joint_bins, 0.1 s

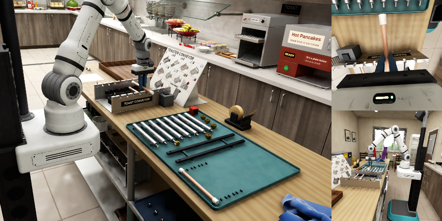R joints -27 28 107 0 45 113, 514 231 147, 0 0 -100, -100 -8 0, 11. Torso joints 582. Base. Camera -152 -1054 635, 50 77 -39, 85 -52 6

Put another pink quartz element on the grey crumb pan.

121 132 121 128 131 135 20 128 128 128 128
